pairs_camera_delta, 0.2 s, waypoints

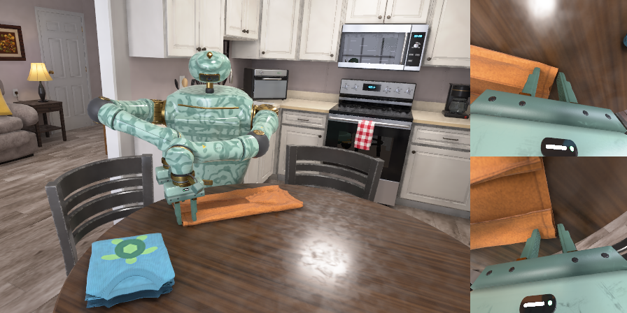R -204 147 1107, 3 94 33, -92 15 -37, 35. L -148 189 981, 3 94 33, -92 15 -36, 35. Base. Camera 1419, 4 -95 -30

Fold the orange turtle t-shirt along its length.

R: position x=-1 y=+2 z=+1 rotation rx=+0.0 ry=+0.0 rz=+0.0 | L: position x=+0 y=+2 z=+1 | base forward=+0 left=+0 turn_left=+0.0
